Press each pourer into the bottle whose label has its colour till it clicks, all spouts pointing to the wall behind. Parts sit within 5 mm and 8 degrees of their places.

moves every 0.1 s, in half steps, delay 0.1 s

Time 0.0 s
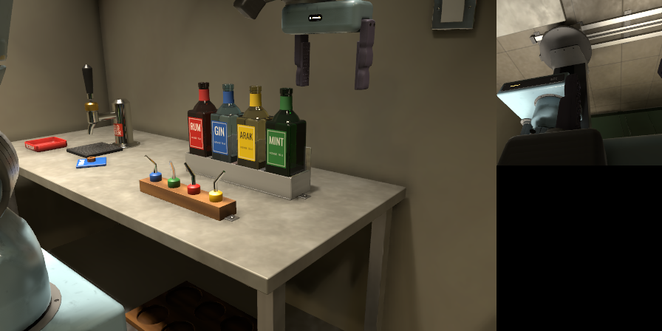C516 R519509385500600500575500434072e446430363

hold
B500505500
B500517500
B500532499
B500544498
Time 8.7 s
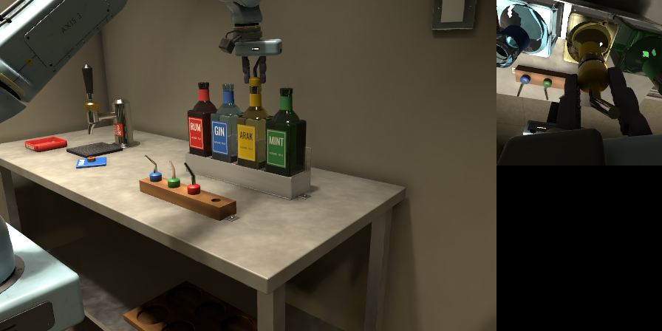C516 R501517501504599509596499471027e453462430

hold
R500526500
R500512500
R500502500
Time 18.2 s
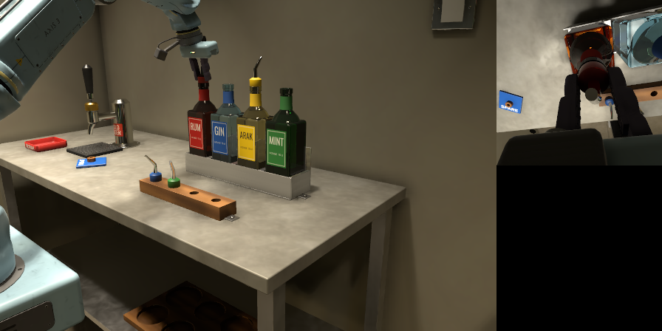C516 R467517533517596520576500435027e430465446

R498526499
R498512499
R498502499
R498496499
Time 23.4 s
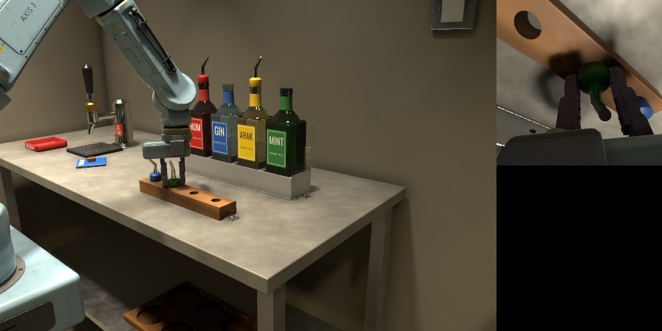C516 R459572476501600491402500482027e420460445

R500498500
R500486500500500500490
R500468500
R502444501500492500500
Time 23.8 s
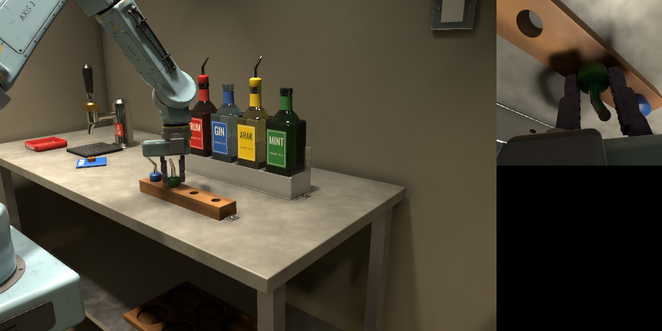C516 R459570476501600491402500482027e420459444

R506424502500480500500
R514410502500458500500
R524406502500438500500
R533414501500426500500
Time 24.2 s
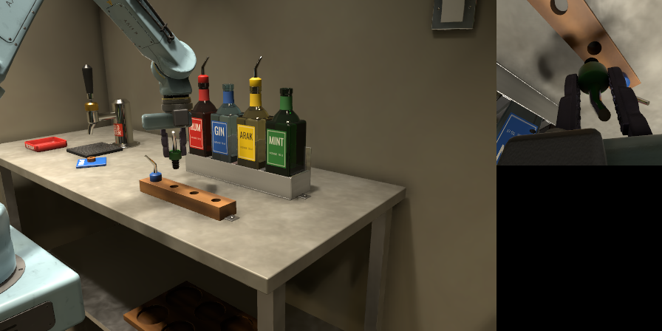C516 R462553477503600492409500459027e418451436

R540422499498420499500
R545430499498420499500
R547436497500422500500
R551440498499420502500
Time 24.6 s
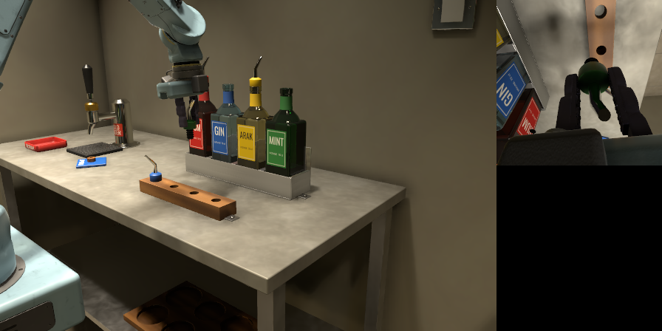C516 R471536477508600496447500415027e422444425

R554440498500420500500
R558444496500420500500
R559448495500420500500
R562452497500420500500
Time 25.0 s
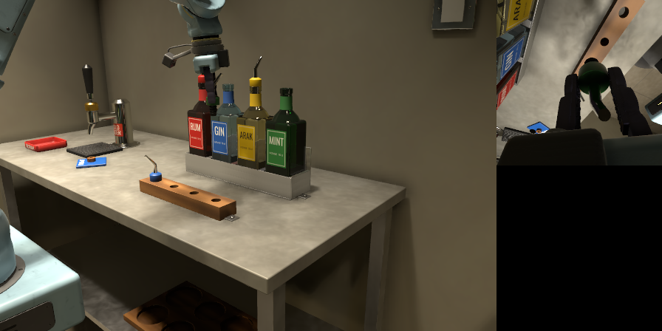C516 R483523476508600501505500400027e429442418

R564456499500420500500
R567460501500418500500
R571464505500420500500
R576466512500428500500
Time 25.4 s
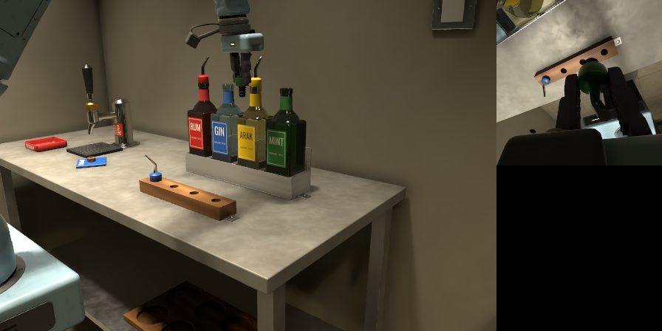C516 R497514476506600505561500421027e439444415

R578470516501440498500
R570482525501460498500
R555490528500480500500
R539496528500490500500
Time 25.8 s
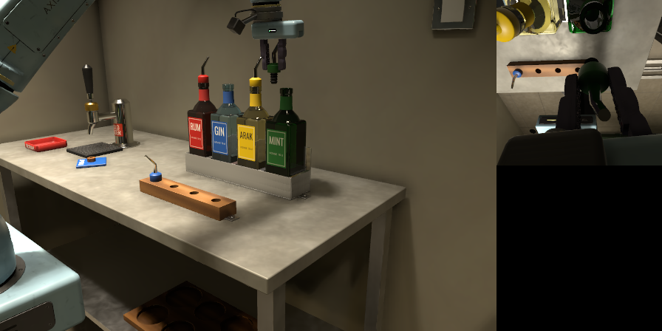C516 R513508480504600508586500450027e452453418

R524500521
hold
R502502504
R500500500
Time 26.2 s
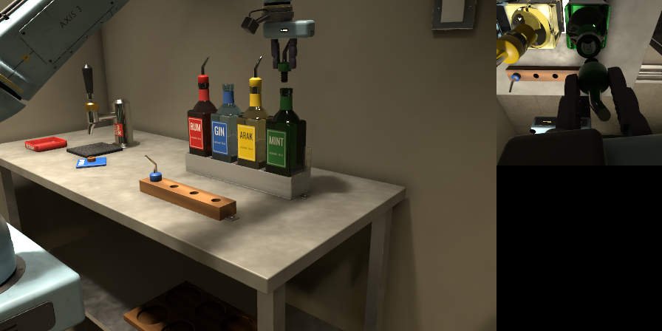C516 R517508484504600508588500452027e458460423

hold
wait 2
R502502507
R507504514
R507508514
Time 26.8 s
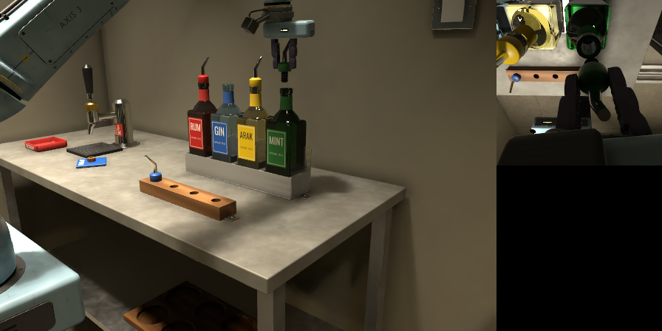C516 R517508485504600508588500452027e458461423

R505512509
R502516504
R500522500
R500528500
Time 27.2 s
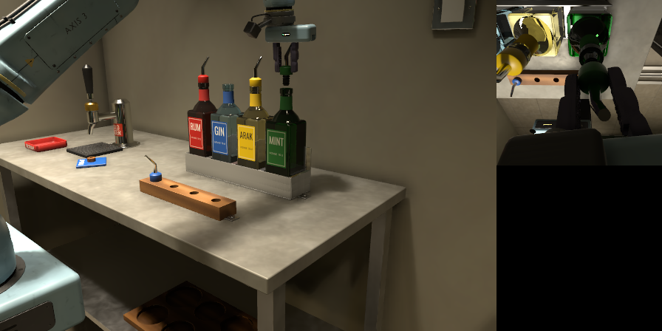C516 R518511487504600508588500452027e459464425

R500530500
R500532500
R500530500
R500528500
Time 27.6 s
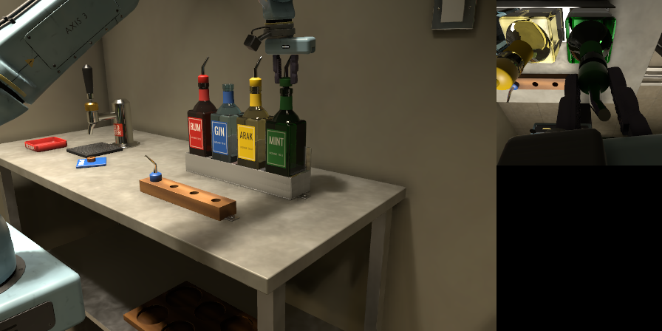C516 R518517487504600508588500452027e459464425

R500534500
R500538500
hold
R500524500
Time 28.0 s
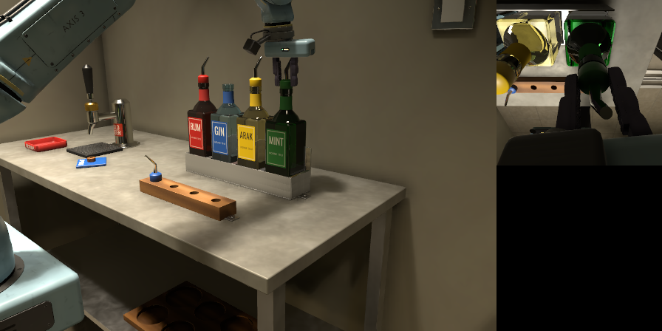C516 R519518487506599509588499452027e459463424

R500510500
R500502500
R500496500
R500494500
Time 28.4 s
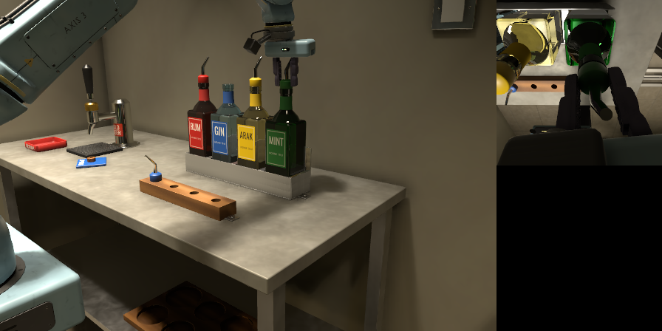C516 R519518487505600508588499452027e459463425

hold
R498494499
hold
R498494499500500500519
hold
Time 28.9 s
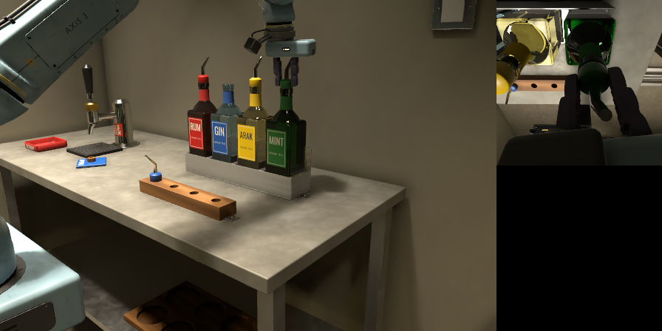C516 R519518487505600508588500452027e459464425

hold
hold
R498502499
R492496491
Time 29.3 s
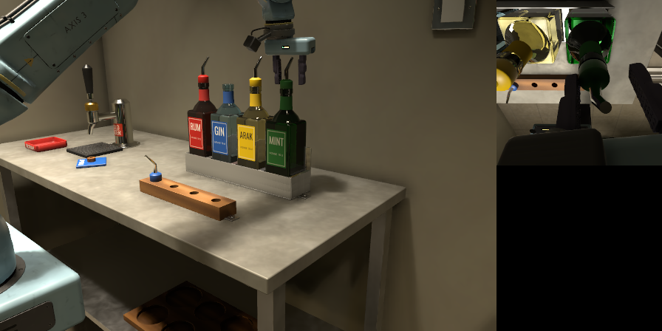C516 R518517487505600508588500452046e459463425

R480488480
R464484462500496500500
R450488450500488500500
R427500459502466501500
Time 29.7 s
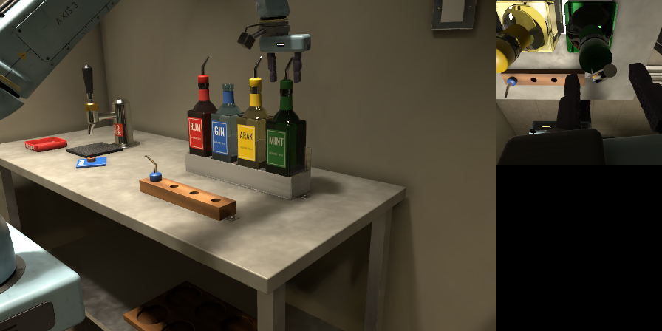C516 R514515482505600508588500453046e455457420

R408514475502440501500
R412520489500426500500
R423522495500422500500
R432524500502420501500
